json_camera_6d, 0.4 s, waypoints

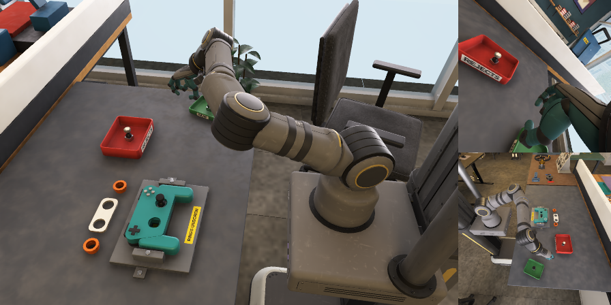R -129 -161 1014, -1 71 70, -88 -34 34, 19, tips 13 17 90, 14 61 92, 5 36 62. Base. Camera 1560, 1 -72 -70
{"arm": {"position": [-0.129, -0.161, 1.014], "rotation": [-0.476, 0.612, -0.631, -0.879, -0.338, 0.336], "gripper": 0.019, "thumb": [0.013, 0.017, 0.090], "index": [0.014, 0.061, 0.092], "middle": [0.005, 0.036, 0.062]}, "base": [0.000, 0.000, 0.000]}

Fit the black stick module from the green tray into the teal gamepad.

{"arm": {"position": [-0.101, -0.171, 1.026], "rotation": [-0.862, 0.348, -0.368, -0.506, -0.603, 0.616], "gripper": 0.019, "thumb": [0.014, 0.017, 0.090], "index": [0.014, 0.061, 0.092], "middle": [0.005, 0.036, 0.062]}, "base": [0.000, 0.000, 0.000]}
